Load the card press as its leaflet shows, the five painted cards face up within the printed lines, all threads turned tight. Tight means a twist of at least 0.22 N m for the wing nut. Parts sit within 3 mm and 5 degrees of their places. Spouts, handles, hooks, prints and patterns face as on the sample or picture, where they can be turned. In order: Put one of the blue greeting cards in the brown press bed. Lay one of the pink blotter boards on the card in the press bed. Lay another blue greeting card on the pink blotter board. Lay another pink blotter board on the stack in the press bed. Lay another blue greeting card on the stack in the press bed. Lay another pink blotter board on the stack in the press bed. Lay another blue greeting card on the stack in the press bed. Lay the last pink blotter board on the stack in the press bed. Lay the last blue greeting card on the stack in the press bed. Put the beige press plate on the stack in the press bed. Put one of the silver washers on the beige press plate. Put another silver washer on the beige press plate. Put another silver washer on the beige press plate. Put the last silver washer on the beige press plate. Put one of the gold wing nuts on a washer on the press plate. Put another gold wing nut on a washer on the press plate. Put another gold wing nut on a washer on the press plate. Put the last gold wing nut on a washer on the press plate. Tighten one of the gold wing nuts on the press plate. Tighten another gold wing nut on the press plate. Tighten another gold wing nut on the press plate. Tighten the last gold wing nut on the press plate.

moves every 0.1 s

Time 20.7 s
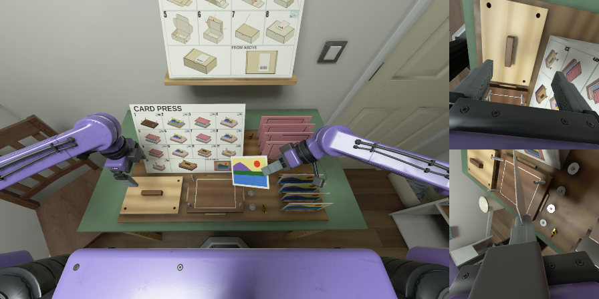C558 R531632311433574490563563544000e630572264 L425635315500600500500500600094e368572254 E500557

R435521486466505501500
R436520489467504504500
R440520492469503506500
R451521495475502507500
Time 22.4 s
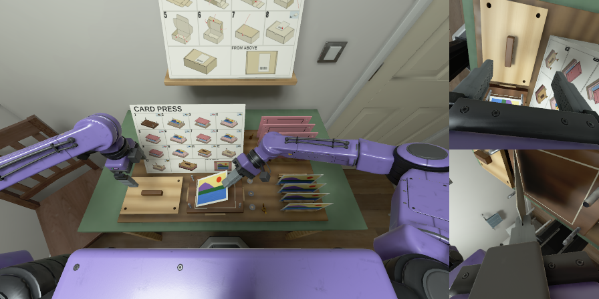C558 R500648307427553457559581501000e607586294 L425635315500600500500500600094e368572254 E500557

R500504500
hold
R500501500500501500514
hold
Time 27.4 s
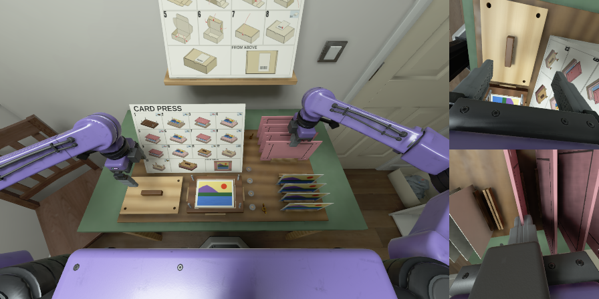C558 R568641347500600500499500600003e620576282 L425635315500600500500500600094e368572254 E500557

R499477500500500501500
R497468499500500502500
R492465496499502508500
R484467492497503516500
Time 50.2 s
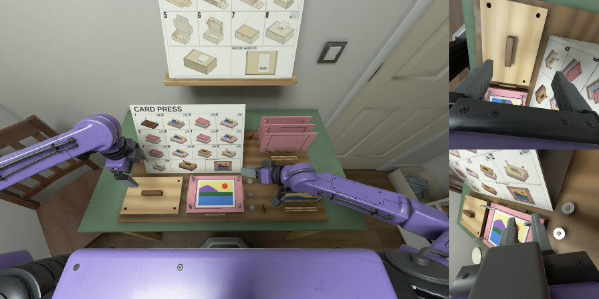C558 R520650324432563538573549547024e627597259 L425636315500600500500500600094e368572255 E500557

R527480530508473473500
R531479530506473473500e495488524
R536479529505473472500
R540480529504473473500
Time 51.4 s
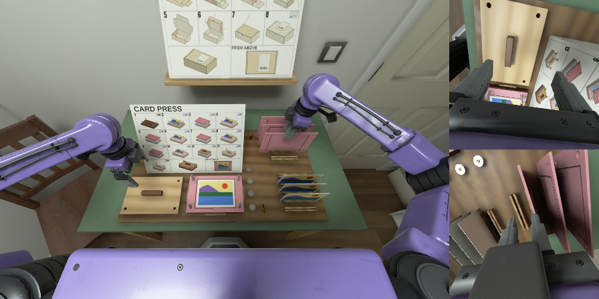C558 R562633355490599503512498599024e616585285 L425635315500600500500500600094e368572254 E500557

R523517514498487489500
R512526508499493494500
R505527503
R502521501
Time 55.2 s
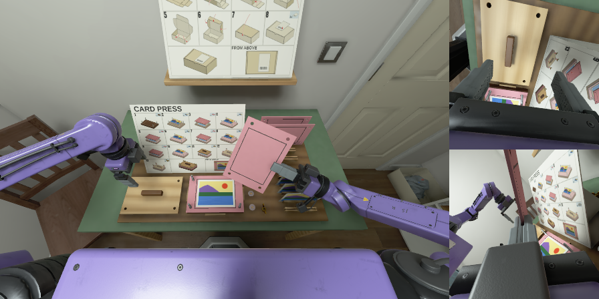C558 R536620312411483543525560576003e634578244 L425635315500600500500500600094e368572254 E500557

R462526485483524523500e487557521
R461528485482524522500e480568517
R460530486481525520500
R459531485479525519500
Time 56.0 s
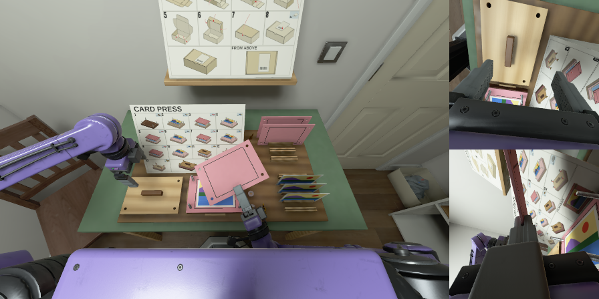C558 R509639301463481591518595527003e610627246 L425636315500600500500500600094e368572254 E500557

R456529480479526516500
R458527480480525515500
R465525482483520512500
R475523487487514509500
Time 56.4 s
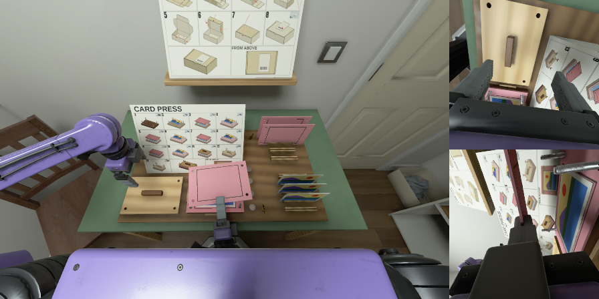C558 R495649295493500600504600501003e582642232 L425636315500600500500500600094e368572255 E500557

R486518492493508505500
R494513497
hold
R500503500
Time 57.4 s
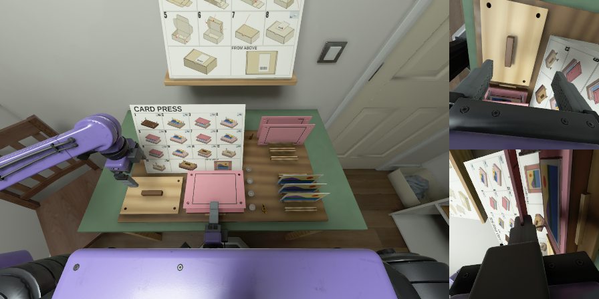C558 R491654293500506600500600494003e574643227 L425636315500600500500500600094e368572254 E500557

R500505500
R500506500
R500506500
R500507500
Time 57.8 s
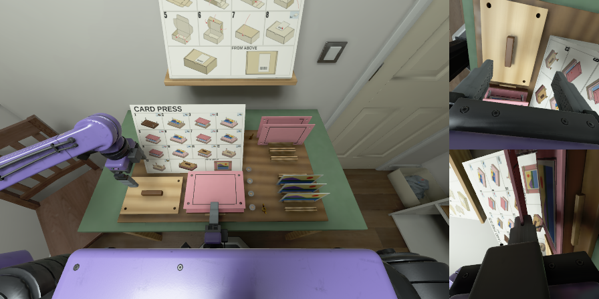C558 R491656293500506600500600494003e574643227 L425636315500600500500500600094e368572254 E500557

R500507500499500500500
R500508500
R500508500498500500500
R500508500
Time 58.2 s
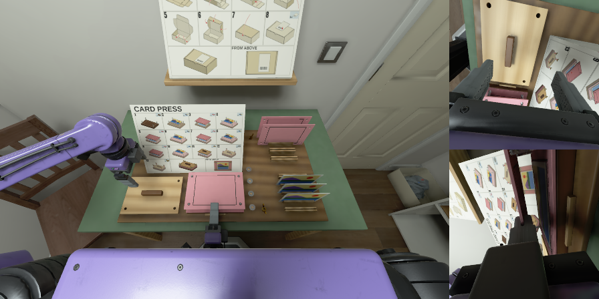C558 R491659293500507600500600493003e574643227 L425636315500600500500500600094e368572254 E500557

R500508500497500500500
R500508500497500500500
R500508500497500500500
R501507500497500500500
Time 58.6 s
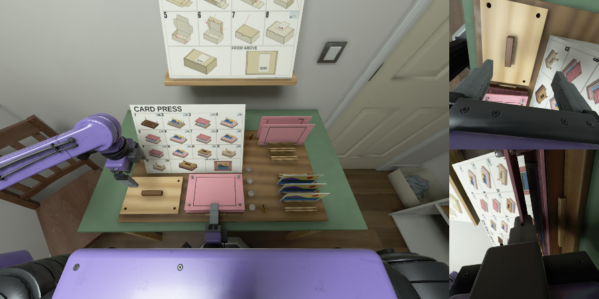C558 R491661293500510600500600490003e573643227 L425636315500600500500500600094e368572254 E500557

R501506500
R501504500
hold
hold
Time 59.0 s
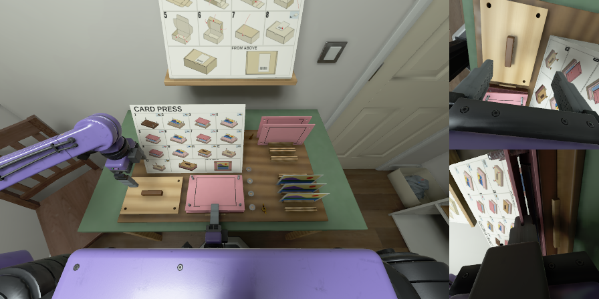C558 R491663293500512599500599488003e574643227 L425636315500600500500500600094e368572254 E500557

hold
R500500500500500500510
hold
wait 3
R500499496
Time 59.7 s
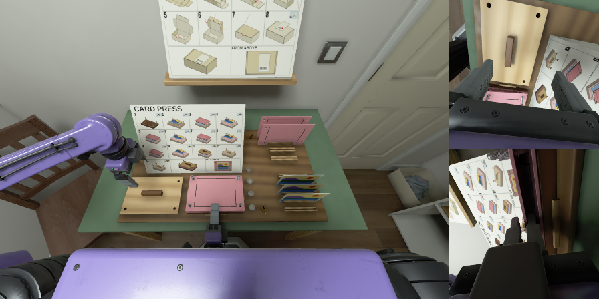C558 R491663293500512599500599488013e574643227 L425636315500600500500500600094e368572254 E500557

R500499491
R500498483500499500500
R502496477501499500511
R506489482505495498500
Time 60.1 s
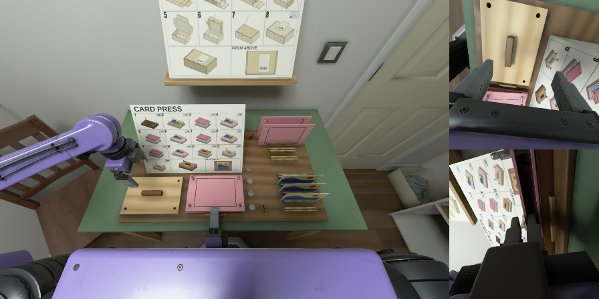C558 R491663289499512599500599488021e574643224 L425636315500600500500500600094e368572254 E500557

R511480493509490496500
R519470511516484494500
R526463523521479492500
R533460528524475489500
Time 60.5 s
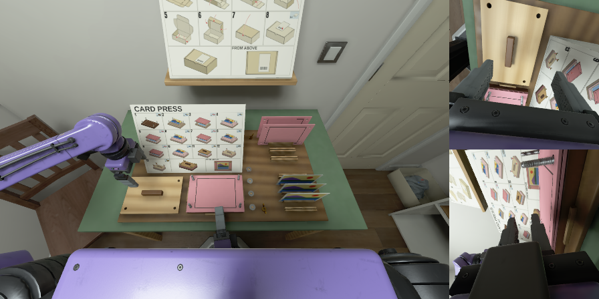C558 R497654290484498599506600504024e588640232 L425636315500600500500500600094e368572255 E500557

R537461526525473487500
R540466518524473485500
R543473510523473484500
R547481501521474483500
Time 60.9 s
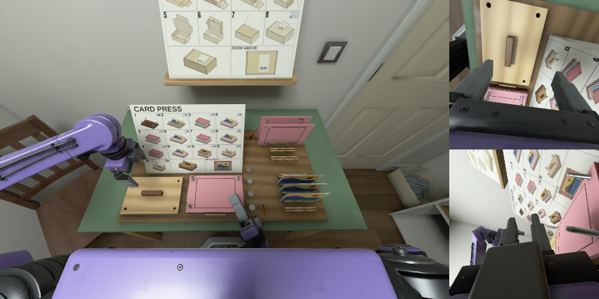C558 R509643296453477585516593534024e613623248 L425636315500600500500500600094e368572254 E500557

R551488494519474482500
R555494488518476482500
R559500484516477481500
R563504481515478481500
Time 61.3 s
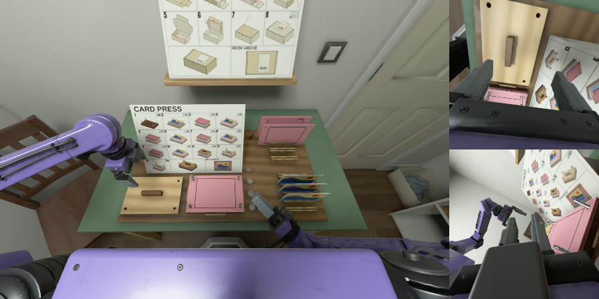C558 R527639293426474562521579557024e629598248 L425636315500600500500500600094e368572254 E500557

R566508479515479481500
R569509480515480481500
R572511482515481481500
R574511485515482481500
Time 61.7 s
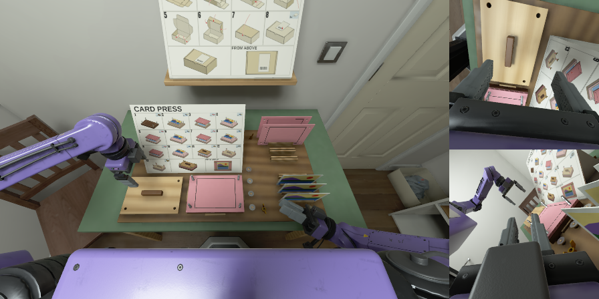C558 R549642287410484540522563575024e634579240 L425636315500600500500500600094e368572254 E500557

R576511489516483480500
R576510494517483480500e500479491 Le500501500
R576510500518484480500
R575509507519484479500
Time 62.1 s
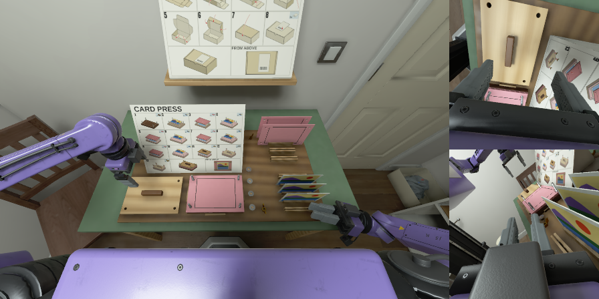C558 R574645285402501520519543589024e634570236 L425636315500600500500500600094e368572255 E500557

R573509513520484478500
R568509521520484477500
R561511528520484476500
R544514531519486477500
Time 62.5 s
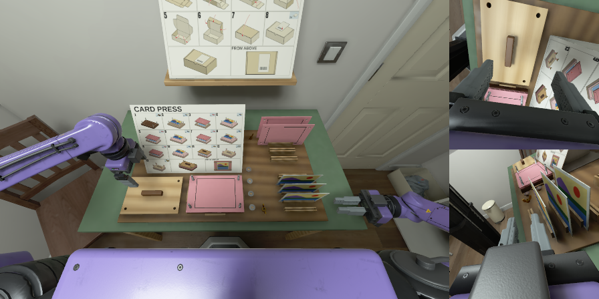C558 R597649290403523505509517598024e634571237 L425636315500600500500500600094e368572254 E500557

R525517531517488480500
R498520524512492485500
R477521515507495491500
R465521507
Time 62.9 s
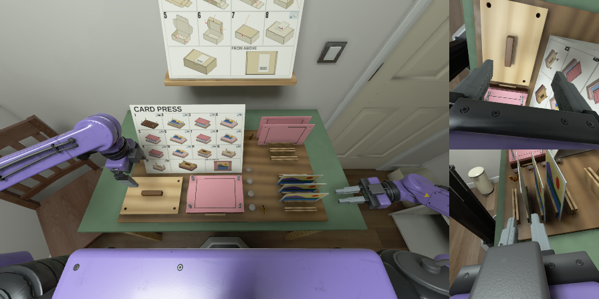C558 R601655298409541500500501600024e634574240 L425636315500600500500500600094e367572254 E500557

R463519502
R470515500
R478510500
R488505500
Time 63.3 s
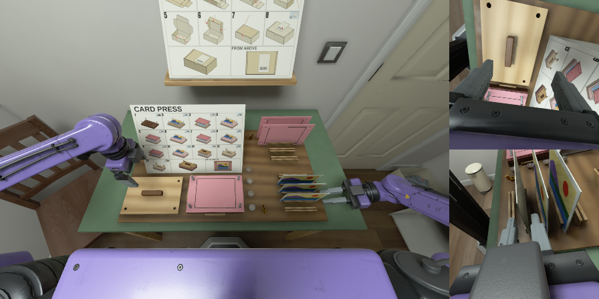C558 R590660299409542499499500600024e634576242 L425636315500600500500500600094e368572254 E500557

R494503500
hold
hold
hold
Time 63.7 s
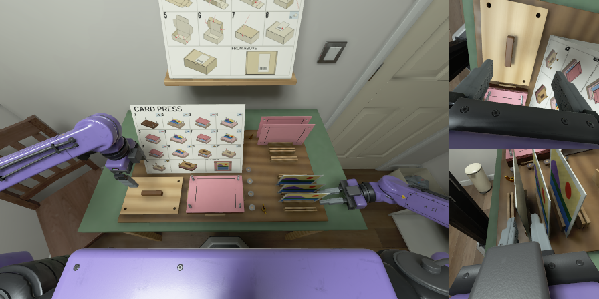C558 R589661299409542499499500600024e634576242 L425636315500600500500500600094e368572254 E500557

R500499500500500500476
hold
hold
hold
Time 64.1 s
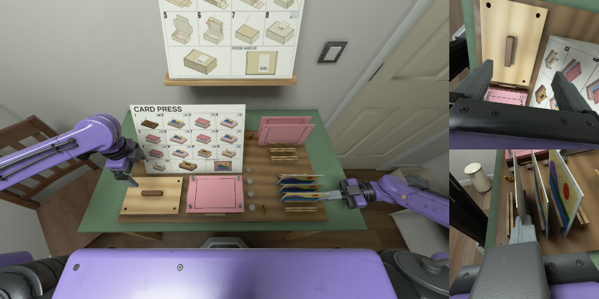C558 R589660299409542500500500600000e634576242 L425636314500600500500500600094e368572254 E500557

hold
R500496498
R500489498
R499478498
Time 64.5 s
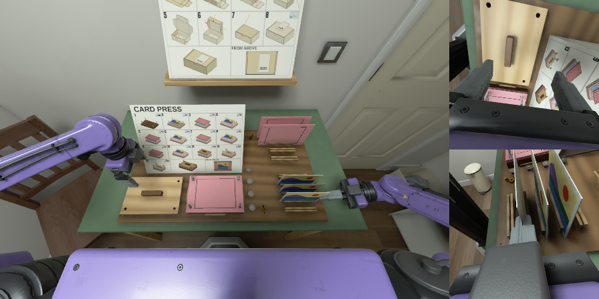C558 R588659299409542500500500600000e634576241 L425636314500600500500500600094e367572254 E500557

R497468497498500500500
R487465496492500500500
R475467494485500500500e500485492 Le500501500
R459473495476499499500
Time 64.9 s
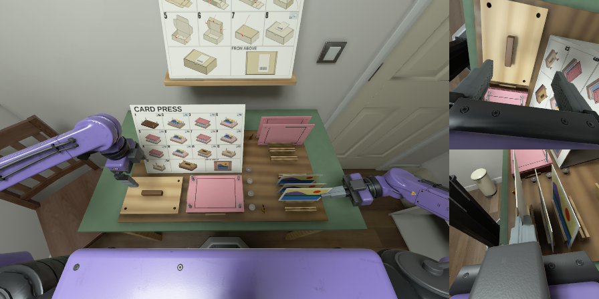C558 R584648298409542496500510600000e634571237 L425636315500600500500500600094e368572255 E500557

R447480496469500499500
R438485499465501498500
R434487502463502496500
R433489505463503494500
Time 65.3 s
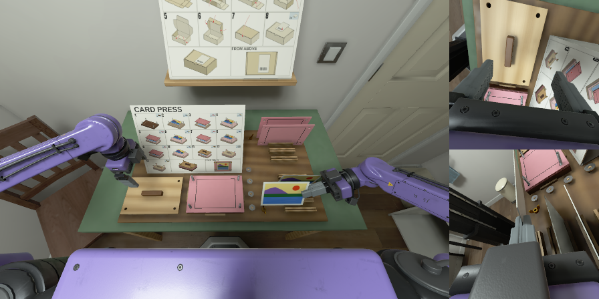C558 R563643298411540480502548588000e634574241 L425636315500600500500500600094e368573254 E500557

R433490509463504492500e495532532
R432492512464505490500e491538537 Le501499500
R432493514465506489500
R433494514467507487500
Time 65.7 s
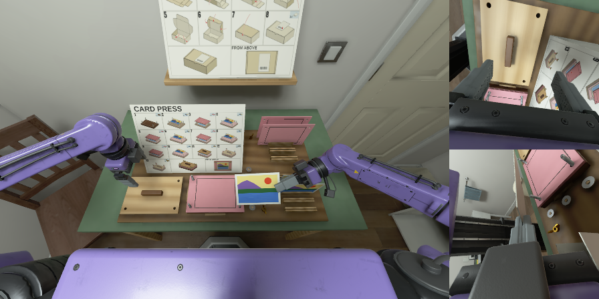C558 R541640302414539468513578561000e632585253 L425635315500600500500500600094e368572254 E500557

R434496514468508485500
R434498513469508483500
R435499511470509481500
R436500508472510478500e468515550
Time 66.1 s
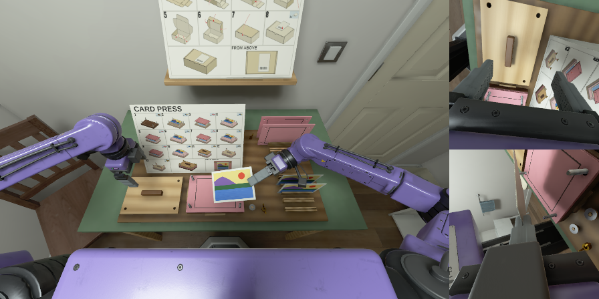C558 R519639306419543461533590529000e624594270 L425635315500600500500500600094e368572254 E500557

R439502504474511477500e466510547
R449508502479510479500
R461513500484508483500
R477516499490506489500
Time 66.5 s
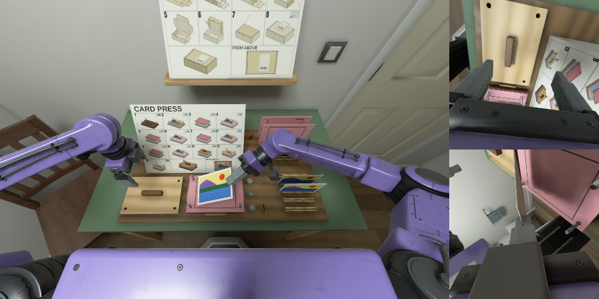C558 R502642306425551457555583503000e613597284 L426635315500600500500500600094e368572254 E500557

R489515500
R497511500
hold
hold
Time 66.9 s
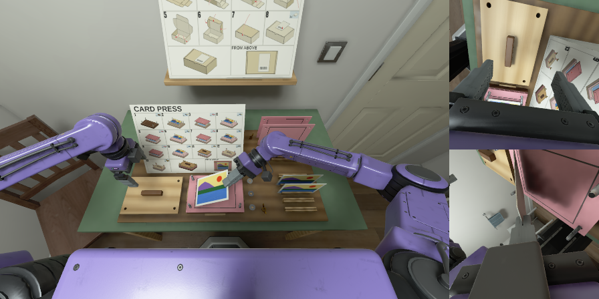C558 R500645306426552457558582500000e610598286 L425635315500600500500500600094e368572254 E500557

hold
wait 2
R500502500
R500504501
R500505501
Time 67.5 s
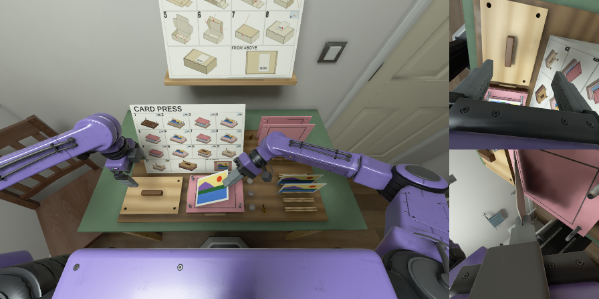C558 R500646306426552458558582500000e610598286 L425635315500600500500500600094e368572254 E500557

R500505501
R500504500
hold
R500501500500500500514
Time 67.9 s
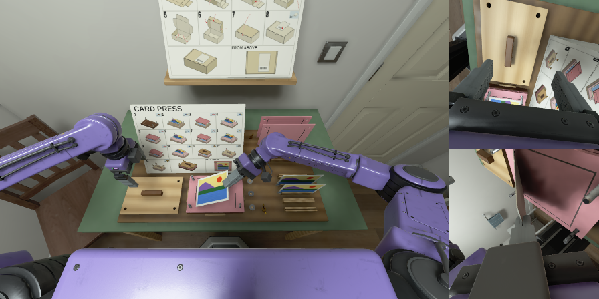C558 R500647307426552458558582500000e610598286 L425635315500600500500500600094e368572254 E500557

hold
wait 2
R501501500
R505507500
R509515500
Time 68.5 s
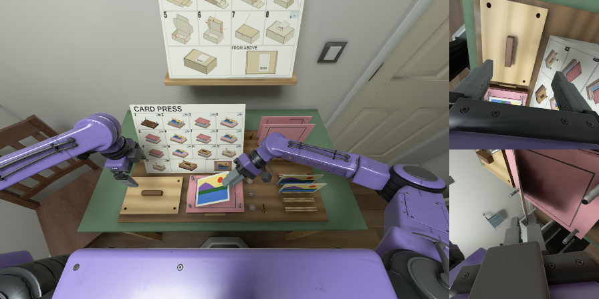C558 R501648307426552458558582500014e610598286 L425635315500600500500500600094e368572254 E500557

R513523500e503509492
R515528500e503510491
R514529500e502511491
R513528500
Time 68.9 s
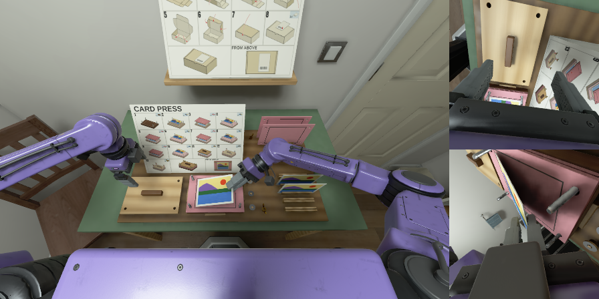C558 R505656307426552457558582500014e611601284 L425635315500600500500500600094e368572254 E500557

R518521500
R525511500
R532497500
R535485502502499499510
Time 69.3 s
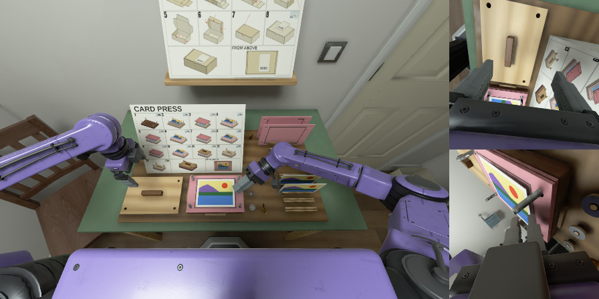C558 R513661307426552458558582500014e614601280 L425635315500600500500500600094e368572254 E500557

R539478516509491497500e513482495
R543478531516483495500e504483505
R546478543522476493500
R547479547524474492500
